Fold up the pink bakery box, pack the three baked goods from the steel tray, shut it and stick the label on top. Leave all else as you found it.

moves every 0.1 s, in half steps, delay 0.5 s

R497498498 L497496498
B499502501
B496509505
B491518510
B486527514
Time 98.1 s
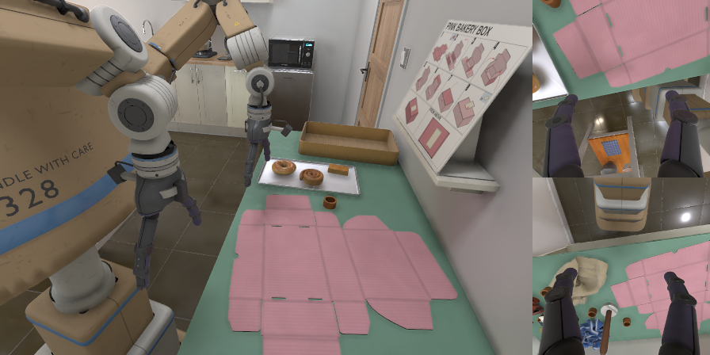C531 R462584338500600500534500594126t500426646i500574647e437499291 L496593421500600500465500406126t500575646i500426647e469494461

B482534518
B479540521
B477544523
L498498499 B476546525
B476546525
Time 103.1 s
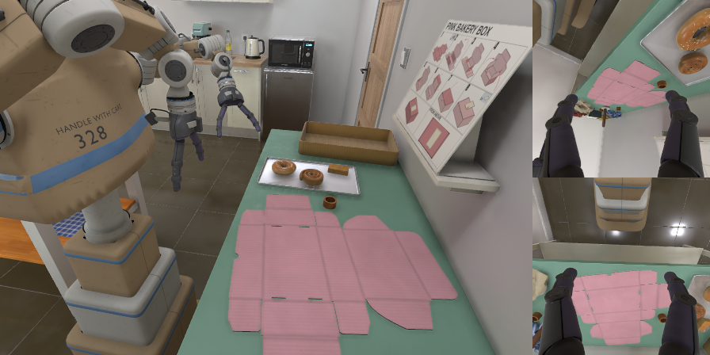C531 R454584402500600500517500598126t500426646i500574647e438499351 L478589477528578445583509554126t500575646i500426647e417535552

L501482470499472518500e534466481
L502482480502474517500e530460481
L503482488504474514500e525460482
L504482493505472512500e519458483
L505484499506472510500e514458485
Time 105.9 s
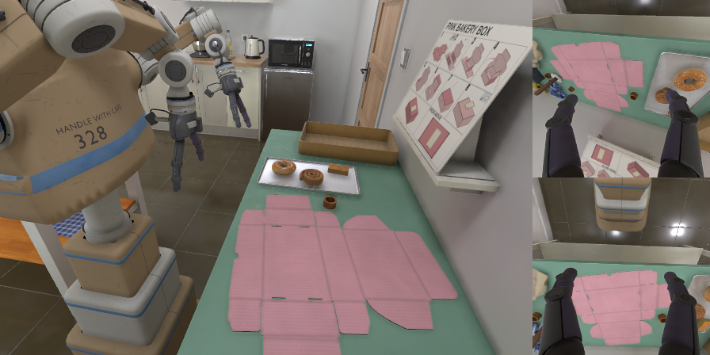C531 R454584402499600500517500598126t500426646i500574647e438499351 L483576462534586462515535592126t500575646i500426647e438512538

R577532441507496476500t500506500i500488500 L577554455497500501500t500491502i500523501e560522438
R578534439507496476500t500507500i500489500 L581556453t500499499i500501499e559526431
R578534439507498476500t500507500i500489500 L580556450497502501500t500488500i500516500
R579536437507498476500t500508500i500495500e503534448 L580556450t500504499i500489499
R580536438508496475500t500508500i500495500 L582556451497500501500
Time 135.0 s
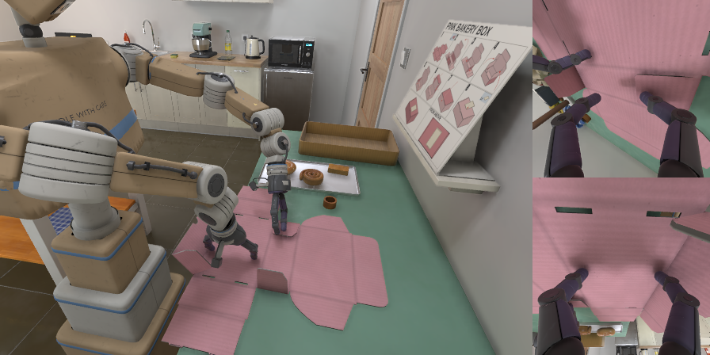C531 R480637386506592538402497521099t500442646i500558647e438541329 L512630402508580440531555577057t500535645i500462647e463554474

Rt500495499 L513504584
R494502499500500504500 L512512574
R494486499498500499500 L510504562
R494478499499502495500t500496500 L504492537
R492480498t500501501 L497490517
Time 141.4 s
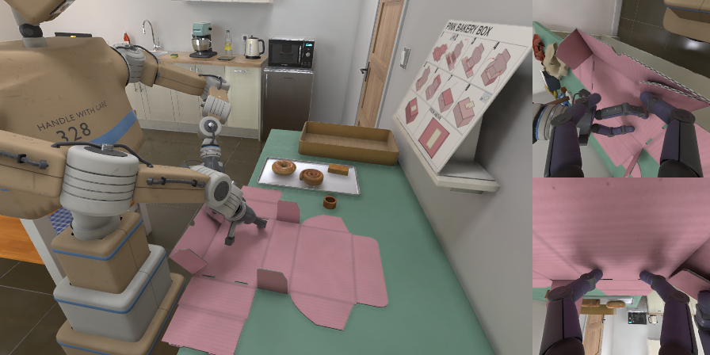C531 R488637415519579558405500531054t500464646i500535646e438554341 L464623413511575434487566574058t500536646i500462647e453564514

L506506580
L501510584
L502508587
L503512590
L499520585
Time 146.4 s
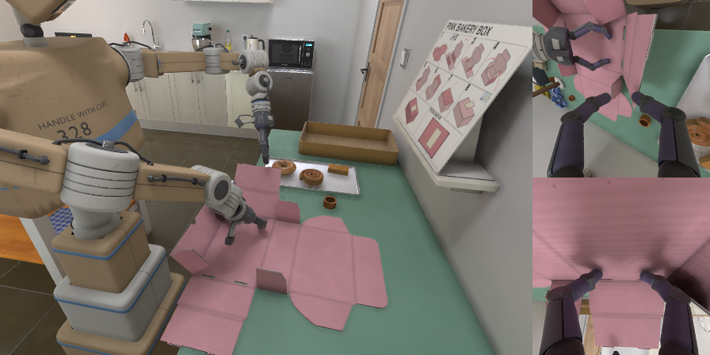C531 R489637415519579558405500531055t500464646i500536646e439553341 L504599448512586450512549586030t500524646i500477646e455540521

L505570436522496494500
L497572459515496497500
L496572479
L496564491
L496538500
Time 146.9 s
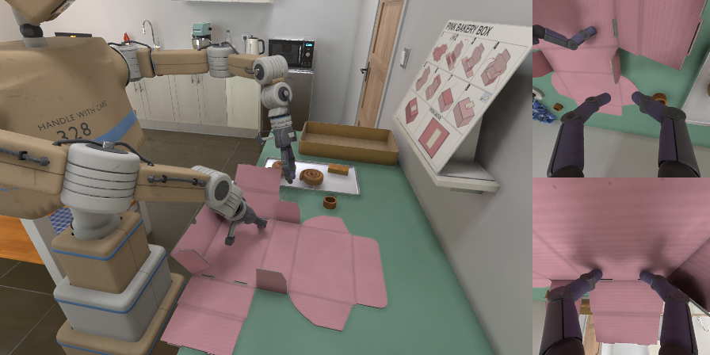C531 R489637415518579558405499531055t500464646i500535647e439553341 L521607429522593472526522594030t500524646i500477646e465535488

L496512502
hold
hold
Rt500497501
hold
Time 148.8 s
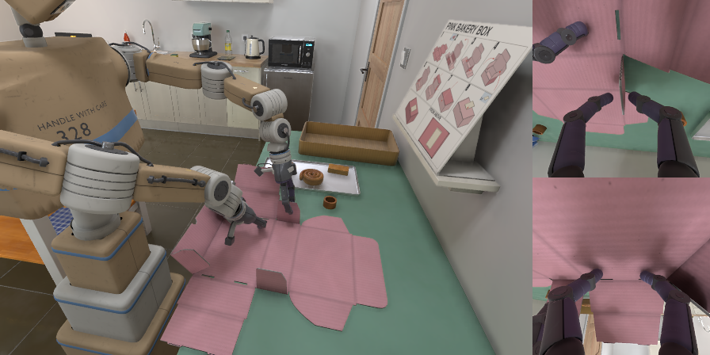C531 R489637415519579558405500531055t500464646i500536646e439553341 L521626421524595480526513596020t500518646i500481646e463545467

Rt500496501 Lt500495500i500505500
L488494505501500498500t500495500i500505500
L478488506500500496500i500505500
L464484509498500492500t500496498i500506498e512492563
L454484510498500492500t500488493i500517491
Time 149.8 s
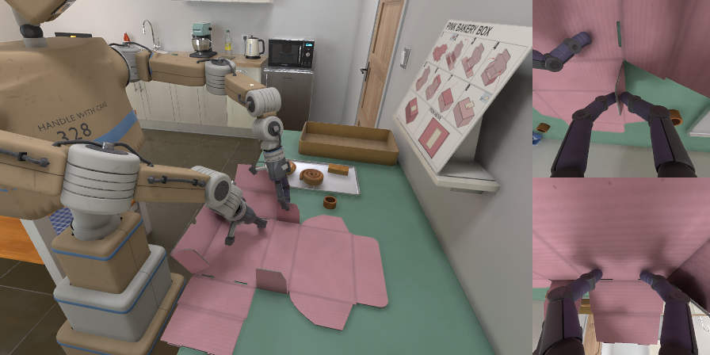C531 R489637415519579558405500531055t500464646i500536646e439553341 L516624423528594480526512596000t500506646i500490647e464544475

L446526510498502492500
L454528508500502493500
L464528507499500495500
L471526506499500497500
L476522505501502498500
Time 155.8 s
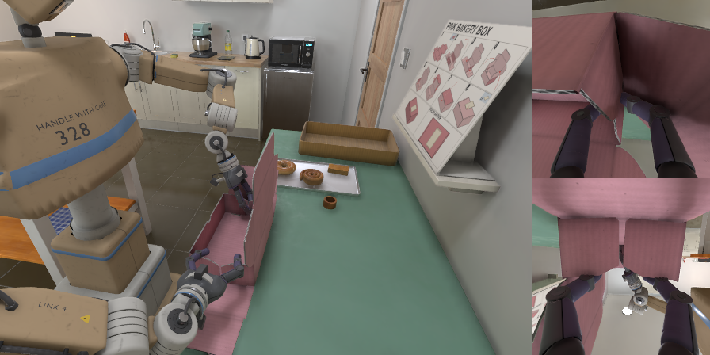C531 R476622368520529594402499521059t500463646i500539646e413564295 L491634428544587478525512596000t500504645i500490647e462555496

L497440572491496516500e475446590
L496456597486494515500
L496462606484494516500
L495464604484494516500
Rt500498500 L494472601482494515500
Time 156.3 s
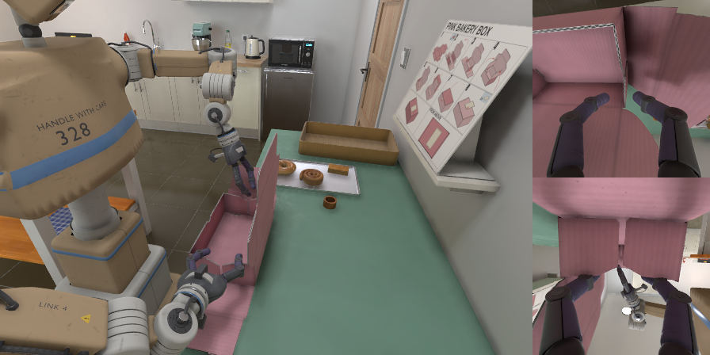C531 R476622368520529594402500521060t500460646i500537646e413564295 L490612429538590477526513596044t500531646i500470647e464538495

Ri500498500 L486498599475492515500
L477526591465488516500
Rt500498500 L475544578460486516500
L475552562462486513500
L482560531470492508500
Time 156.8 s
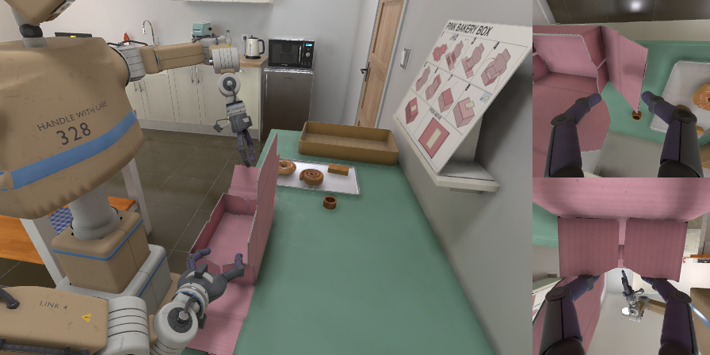C531 R476622368520529594402500521060t500460646i500537646e413563295 L488602454527591467517529594060t500538646i500462647e453532523

L486564501477498503500
Rt500499500i500499501 L491566481482502503500
L491558472483504502500
L492518463487504499500
L492476454492508498500
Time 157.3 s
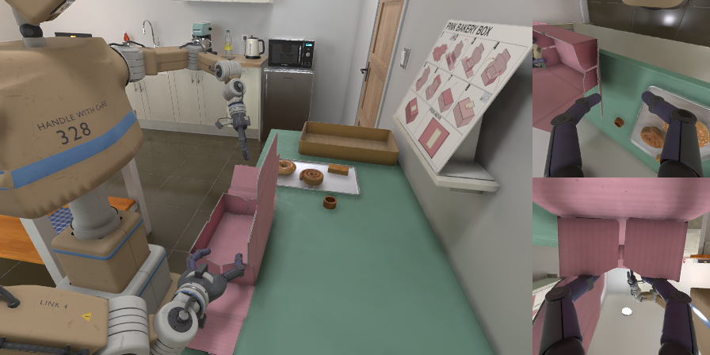C531 R476622368520529594402500521060t500461646i500537646e413564295 L483611474520580443502558582060t500539646i500462647e430540546

L498456441495514492500
Ri500498500 L505460433496520491500
L511466425496524491500
L516472421496524491500
L524482419494524490500e561504448
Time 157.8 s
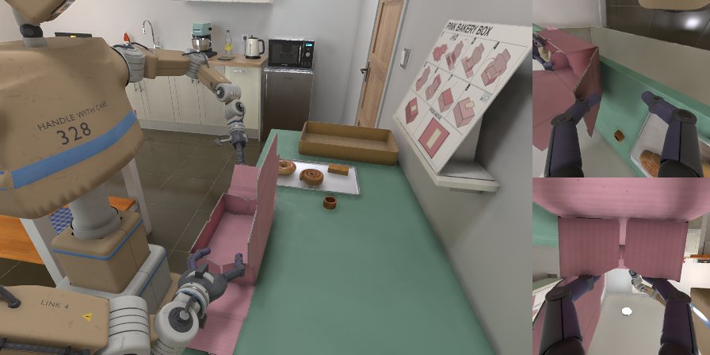C531 R476622368520529594402500521060t500462646i500538647e413564295 L481622468517570431503570572060t500539646i500462647e429547546

Ri500498499 L526490420494522490500e558504444
L525500426490520494500
L517508440484516500500
L506514443482510503500
L496518444485504503500
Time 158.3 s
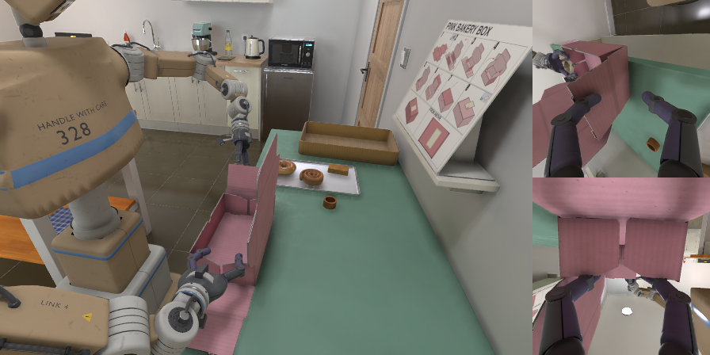C531 R476622368520529594402500521060t500462646i500538647e413564295 L484614449509567426522571567060t500539646i500462647e438548539

Rt500498501 L488516453505498499500
L487508467529492494500i500497501
Ri500499501 L487504474547486491500
L489504480558484488500i500497501
R497508501t500498500i500500501 L489506484561484487500e550446416
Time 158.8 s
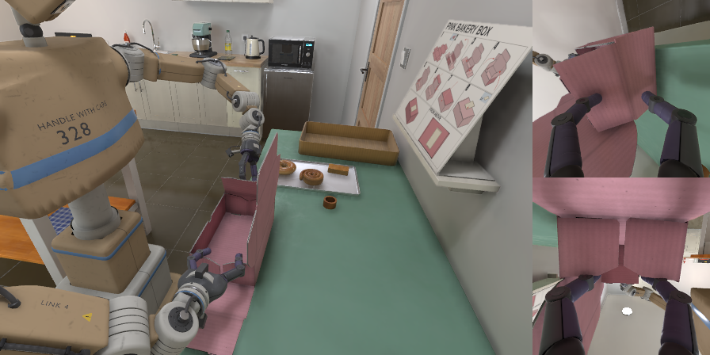C531 R476622368520529594402500521059t500462646i500537646e413563295 L488615432498557418532578554058t500539646i500464646e450552526

R496504502 L490510485558484488500i500498500e548450394
R498500503 L491516488554486487500e540460384
R498498503 L492518490551486488500e531466377
R497498505i500499500 L492522493548486489500t500498500i500501500e519468365
L493522496546488490500t500493499i500510499e507474370
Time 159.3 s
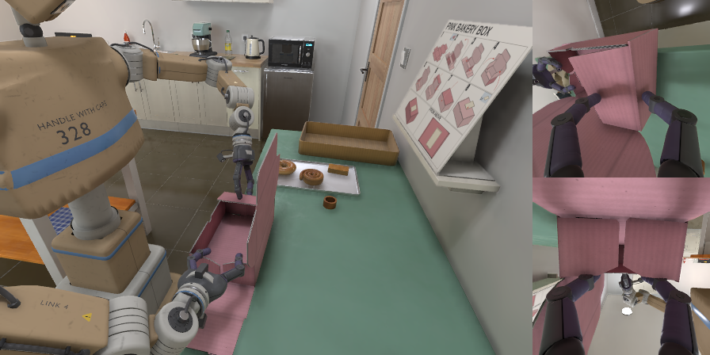C531 R476622368520529594402500521060t500461647i500538647e413563295 L486619425509580440531555578061t500539646i500462647e456549517

R495500501501500503500t500500499 L496512500530492492500t500487498i500519497
Rt500501499 L498502503514496496500t500487498i500520497
Ri500500499 Lt500491499i500510499
Rt500502500 Lt500491499
Ri500501500 Lt500494500i500499501
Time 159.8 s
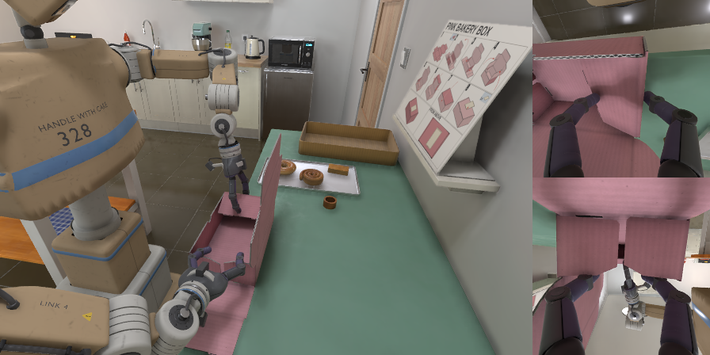C531 R476622369520529594402500521062t500459646i500538647e413563295 L484624422522596481524513596062t500539646i500460646e465538488

Lt500496500i500498501
Rt500502500 Lt500498500i500497501
Rt500502501 L497504501503498499500t500489497i500509498
R496498502 L497512501505498499500t500481495i500520494
L496522502506498497500i500521493
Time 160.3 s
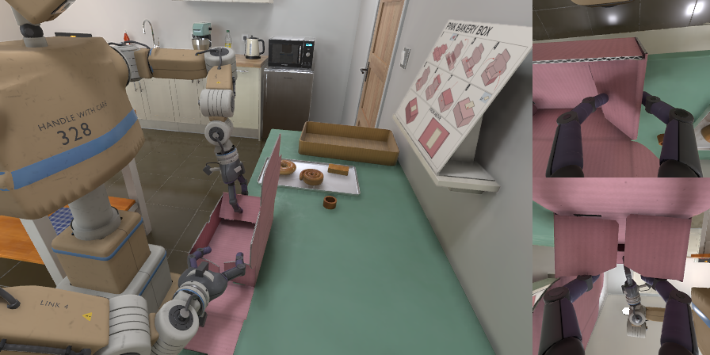C531 R476622369520529594402499521061t500460646i500537646e413563295 L484626423524597491521503598043t500532646i500473645e465537477

L498528503505498499500t500481495i500522493
Rt500501500 L499530506505498499500t500482495i500518494
L499526509505498499500t500482494i500514496
L499520506t500484494i500511498
L498518508503498499500t500484494i500513496
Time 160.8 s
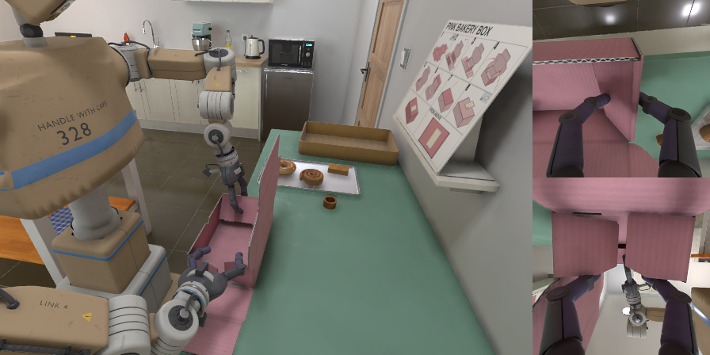C531 R476622368520529594402499521060t500462646i500538647e413563295 L484627423525597494520501598028t500524644i500480644e465537475

R498498503 L499518509503500499500t500484494i500517494
L499516509503500499500t500484494i500520491
L500514512499500502500t500484493i500522490
L499514513492502502500t500483492i500524488
Rt500500499 L500512516486504504500t500483492i500525488
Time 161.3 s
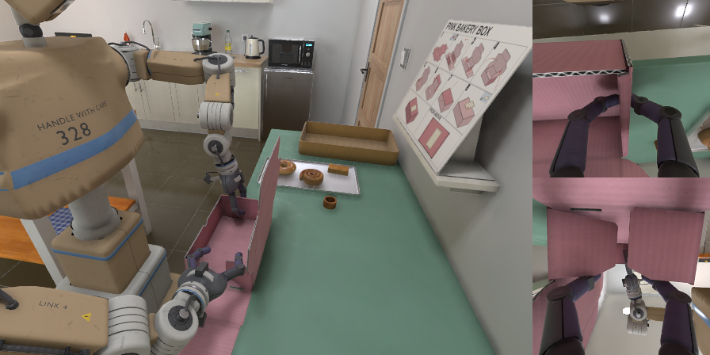C531 R476622368520529594402499521060t500462646i500538647e413563295 L484633424526596499519496598004t500512642i500492642e464541472

L501510519482504503500t500482491i500528485
L500508521481504505500
L501506522481506505500t500482491i500531482
L499506518484506504500t500482490i500532481
L500504516489504503500t500482490i500534479
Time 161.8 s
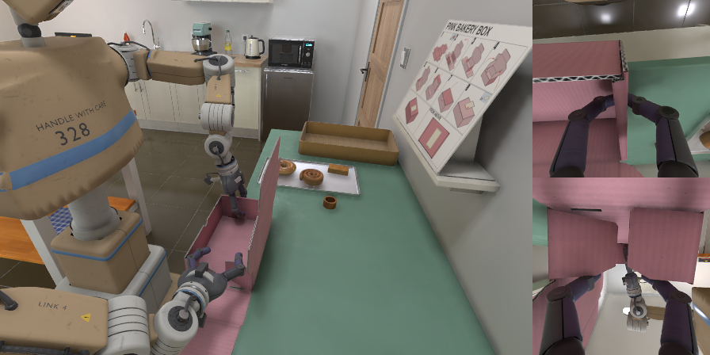C531 R476621368520529594402499521060t500462646i500538647e413563295 L484634425526596495520499598003t500510642i500490642e464542474

L499504513495502501500t500481489i500535477
Rt500499501 L499504513500500500500
Lt500480488i500536475
hold
hold
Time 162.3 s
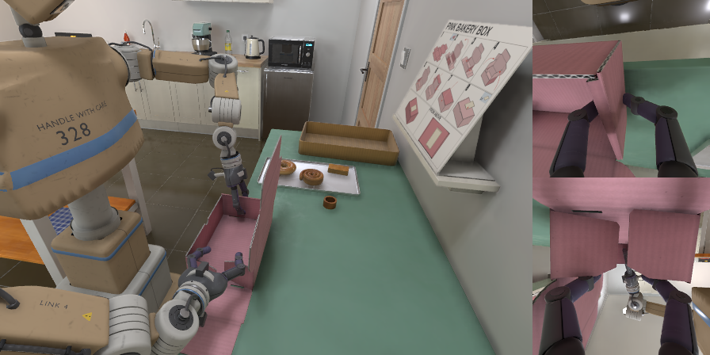C531 R476621369520529594402499521060t500462645i500538647e413563295 L485634427522595478524516596002t500508642i500489644e465543490

L498506508513496498500
L498506508525492496500
L497510505530492497500
L497512505528492496500
L496512507518494497500
Lt500479488i500535478
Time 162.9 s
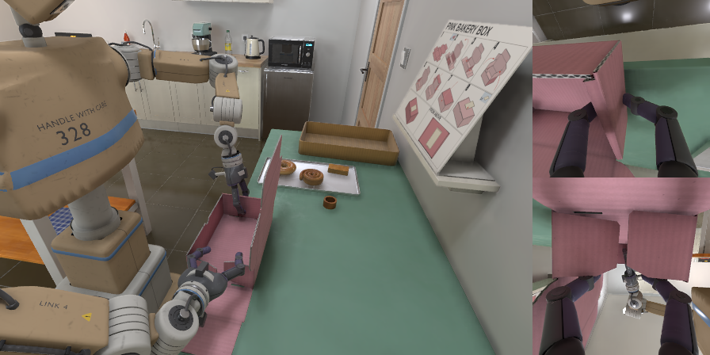C531 R476621368520529594402499521060t500461646i500538647e413563295 L485634427522595477524517595002t500508642i500489644e464544492

hold
hold
hold
R496498502501500503500 Lt500483491i500527485
R496498502500500504500 Lt500494497i500510496
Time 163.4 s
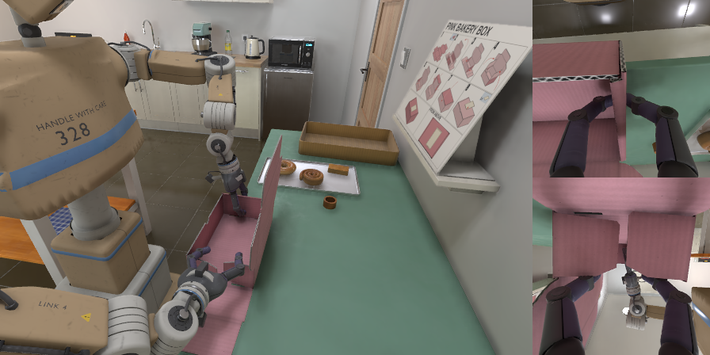C531 R476621368520529594402499521060t500461646i500538647e413563295 L485634427526596497519498598002t500509642i500490642e465542476

R498498503500500504500 L496512507499502502500t500501500i500499500
L495510504495502501500t500503500i500498500
L496494502492502502500t500505500i500497500
Rt500500499 L497474501490508501500t500521503i500481503e503482527
L498458503489536503500t500525504i500472503e503468555
L498450508486564504500i500472502e499468581
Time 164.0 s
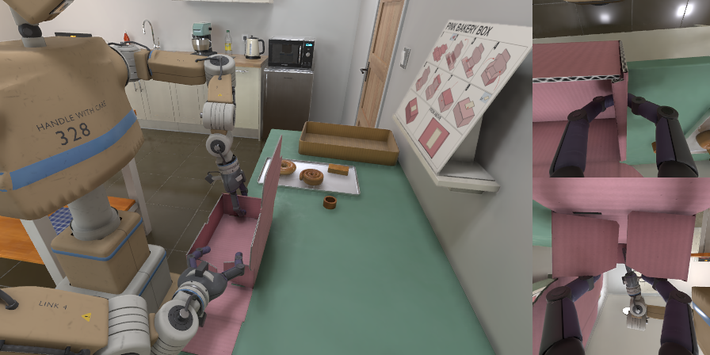C531 R476621368519529594402498521060t500461646i500538647e413563295 L485634427526596498519497598003t500509642i500490642e465542476

L500448512477578500500i500480500e492472600
L502448513470580496500t500503500i500488499e483486608
L506450510462578494500i500495499e475500606
Rt500500501 L506458510457576491500i500500499e470510594
L505466508451572485500i500504500
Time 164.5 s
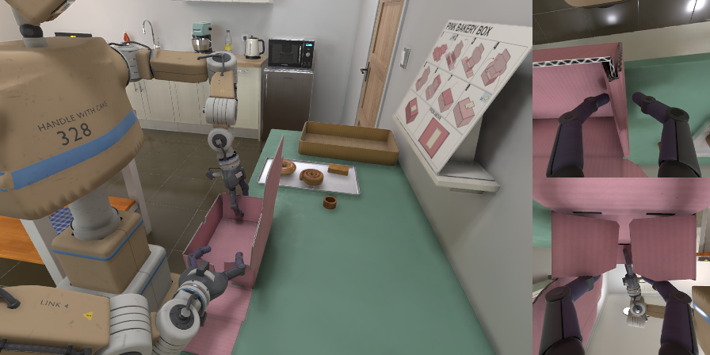C531 R476621368519529594402497521060t500461646i500538647e413563295 L484631427523596488530505595043t500529645i500470646e465540483

Rt500501501 L508472502447566480500t500489498i500516500
L506484497442560475500i500517500
L506496494439554473500t500491498i500517499
L503510488434546470500t500509502i500500501
Rt500502500 L502522485434536470500
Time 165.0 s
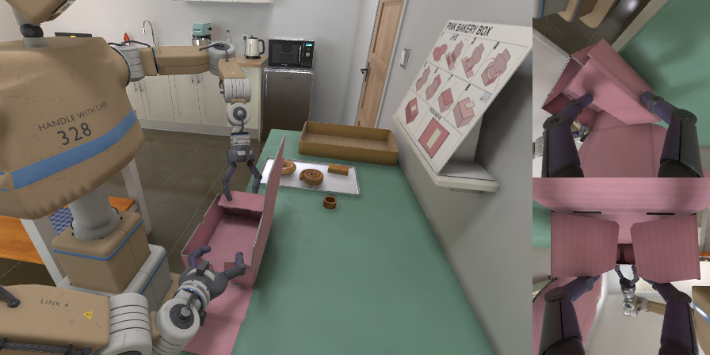C531 R476621369519529594402497521061t500461646i500538647e413563295 L485619428506587451584522550072t500539646i500450645e461536509

L499528490456520481500t500511502i500494501
R496500500 L495532497t500507500
L496532500
L496536502503498502500
L497536505i500498501
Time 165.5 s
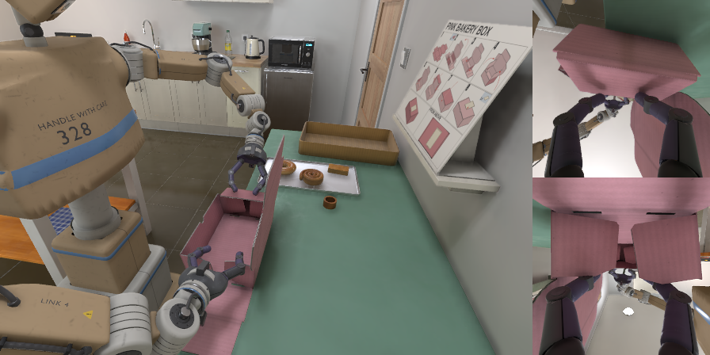C531 R476621369519529594402497521061t500461646i500538647e413563295 L487615426486552416599512491045t500530645i500468645e456549518

Rt500501499 L498528503t500502501
hold
Lt500502501
L495528504
hold
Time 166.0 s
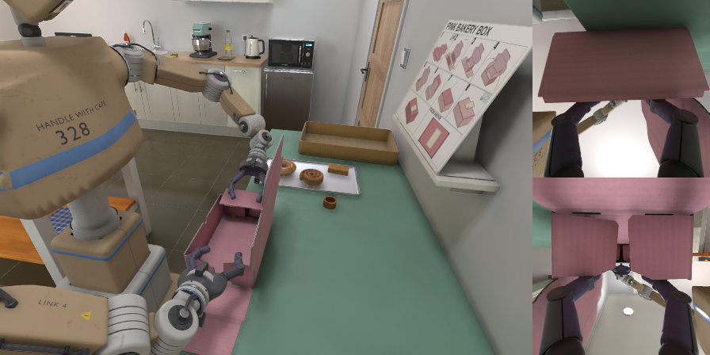C531 R476621368519529594402497521060t500462646i500538647e414563295 L487619424481534408598500480061t500540646i500463646e455560514

Rt500500501 L495526504t500502500i500499501
L496514502
L496500502
L496484502506500501500t500501500i500498501
Rt500499500 L498468503505500503500
L497450512510494511500i500500499
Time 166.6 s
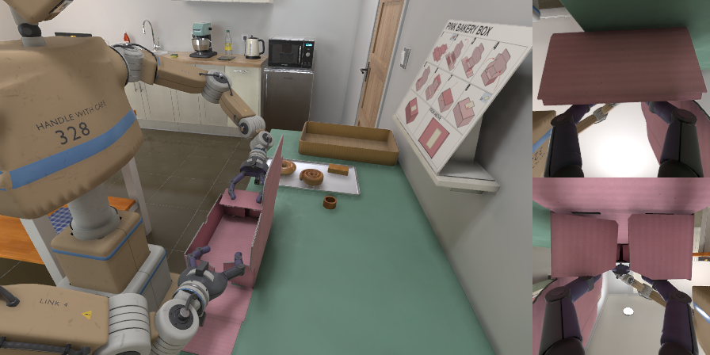C531 R476621369519529594402497521060t500462645i500538647e414563295 L487619424481533407598500480061t500539646i500462646e455561513

L499446525515486523500t500499500i500501499
L501458545521474540500
L503476558523464555500t500498500
L503490562525458564500t500499500
L502502559523454567500
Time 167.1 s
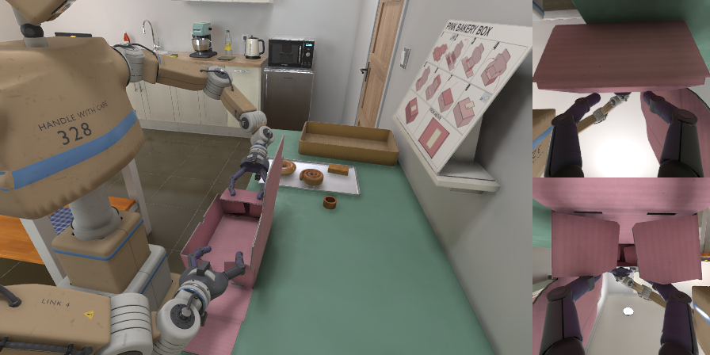C531 R476621369519529594402497521060t500462646i500538647e414563295 L487615425481536409598502480063t500540646i500461647e455558515

L500514551518452568500
L500524544512450570500e484506519
L498528538511448569500
L498526531512452563500
Rt500501499 L496516519506468541500
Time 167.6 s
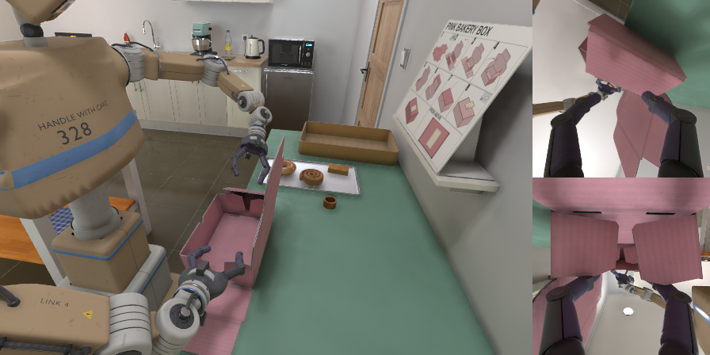C531 R476621369519529594402497521061t500461646i500538647e413563295 L489609438489547413589545513060t500539646i500462647e450549526

hold
L498498499
Ri500499499
hold
Rt500500501
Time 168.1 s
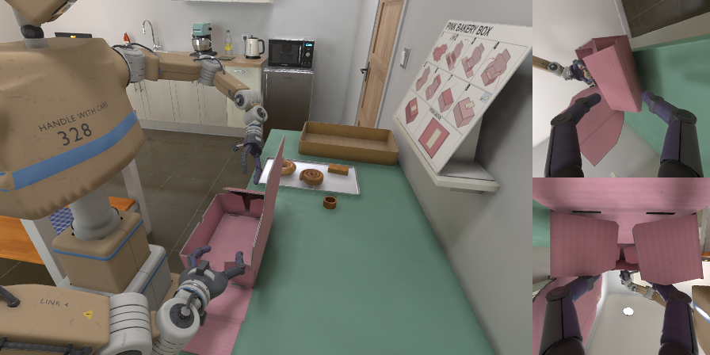C531 R476621369519529594402497521061t500461646i500538647e413563295 L489615448497554416536579549060t500539646i500462647e445551533

hold
L498498496502500501500
Ri500500501
hold
Ri500500501
hold
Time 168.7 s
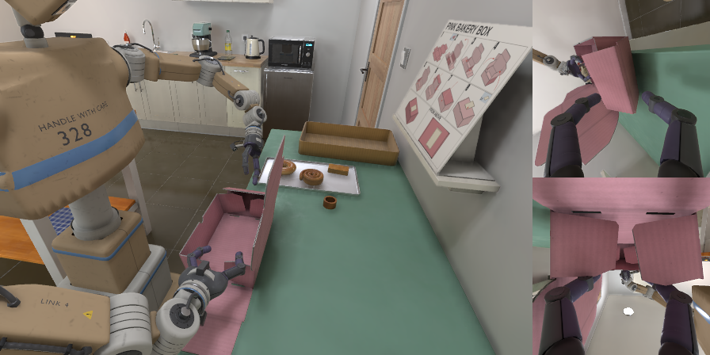C531 R476621369519529594402497521060t500461646i500537646e413563295 L489616449498554416533580550060t500539646i500462647e444551533

R498500499502500501500t500501500 L495508488496502500500
R498502499504500498500 L492530465488502500500
R498502499506500497500 L487538446487502502500
R498504499506500497500 L485526438489502503500
R497504498506500497500 L486504445498500499500
R497504498505500496500 L489488459509498496500
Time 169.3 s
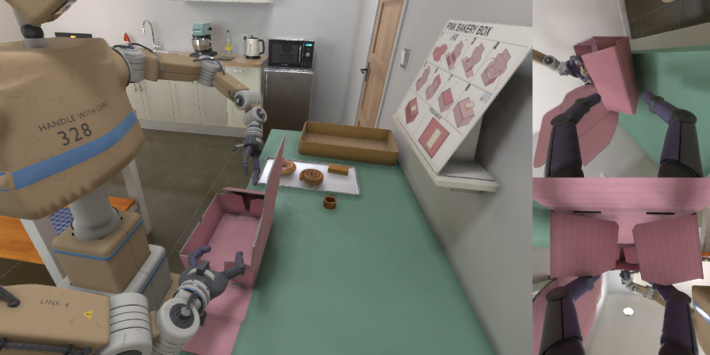C531 R476621369519529594402497521060t500461646i500538647e413563295 L489616448497554416532580550060t500539646i500462647e445551533

R498504499504500498500i500500499 L491480464521494496500
L492478463528492496500
L491484460531492495500
Ri500501500 L491488460534492494500
Ri500502500 L492492463537490492500
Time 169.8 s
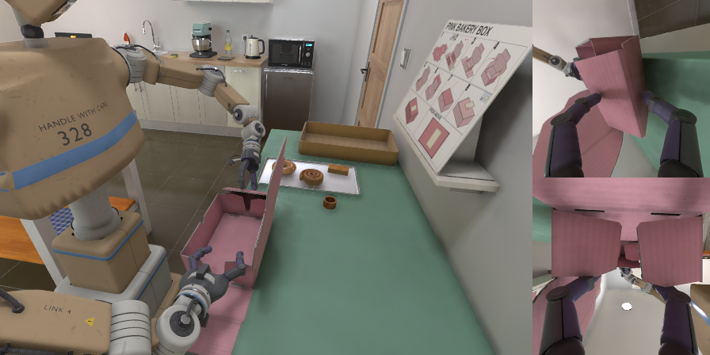C531 R477621368520524595402500520059t500462646i500538647e413566296 L487622435495548413532583545060t500539646i500462647e447559527

Rt500499500 L492498470540490491500t500498499
L492500474543488490500e544456426
L492500479547486491500e545454404
Ri500502501 L494504483549486492500e541454387
L492512486549488492500t500497500
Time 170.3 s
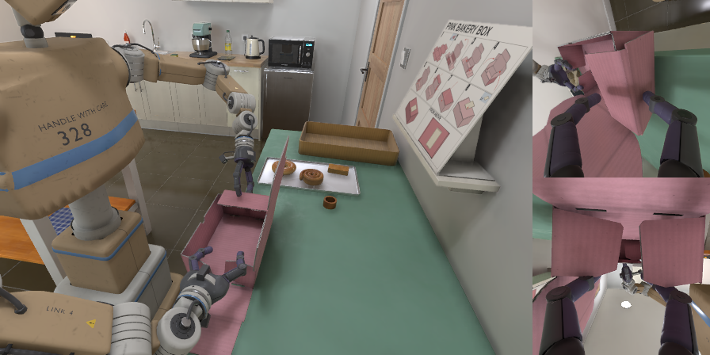C531 R477621368520523595402501520058t500462646i500537646e413567296 L485619426504570428532567567061t500540646i500462647e453553522

L492520490547488491500
L491522492547488491500
L493518496537488492500
L494510499521494496500
Ri500499500
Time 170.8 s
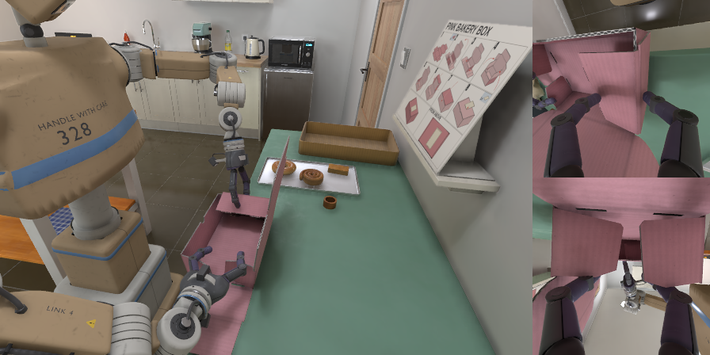C531 R477621368520523595402501520061t500461646i500539647e413566297 L484621421517591462527532591061t500540646i500462647e463543502

hold
Lt500498501
Li500501500
Rt500509500i500491500
Rt500514500i500480499
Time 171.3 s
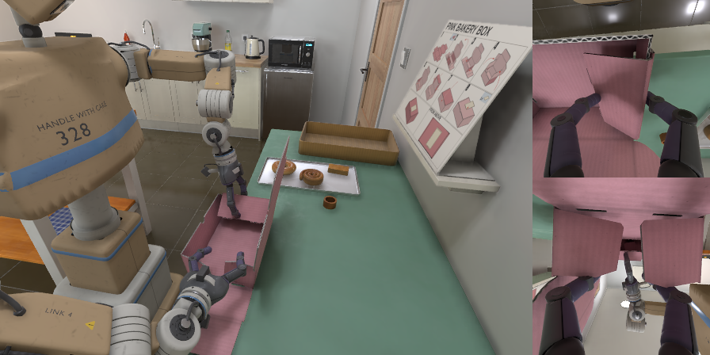C531 R477621368520522595402501520061t500461646i500539647e413566297 L483625420525596492521503598060t500539646i500462646e465538476

Rt500511500i500484499
Rt500504500i500495500
Rt500497501i500507502 Lt500498499
Rt500493501i500513502
Rt500492501i499512502
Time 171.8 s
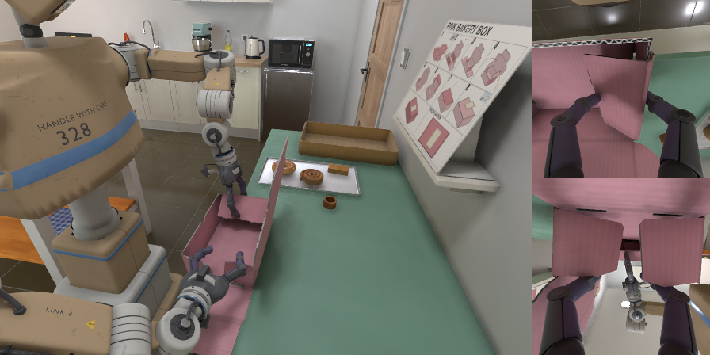C531 R477621368520523595402501520051t500466646i500534647e413566296 L483626421525597492521503598060t500538647i500462646e465538475

hold
hold
Ri500499500
Ri500493500
Ri500489499
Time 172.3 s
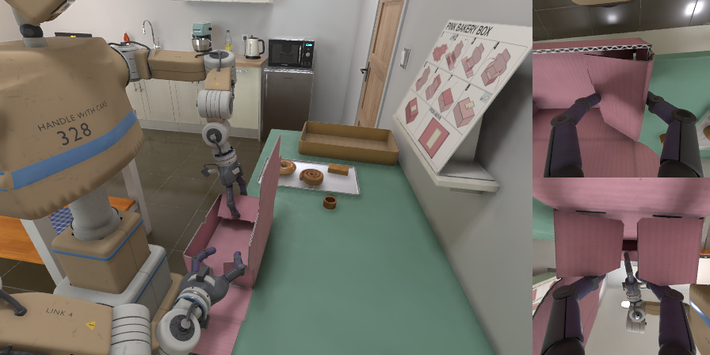C531 R477621368520522595402501520047t500467647i500531648e413567297 L483626420525597492521503598060t500538646i500462646e465538475

Rt500500501i500489499
Rt500500501i500493500
Rt500499500
Lt500499500
Rt500512496i500497496
Rt500519494i500496493
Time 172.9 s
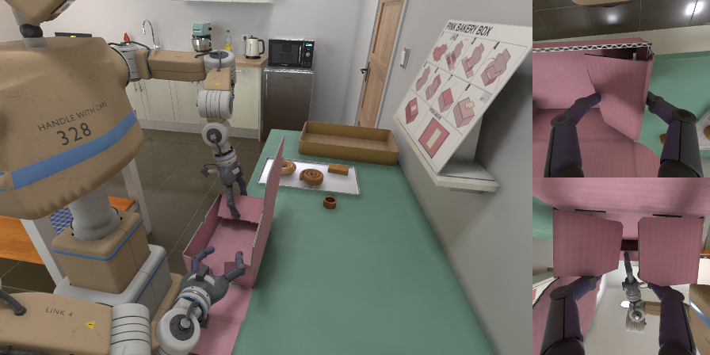C531 R477621368520522595402501520050t500464647i500531649e413567296 L483626421525597492521503598060t500538646i500462646e465538475

Rt500522492i500497492
Rt500515495
Rt500503500i500502500
Rt500488507i500506507
hold
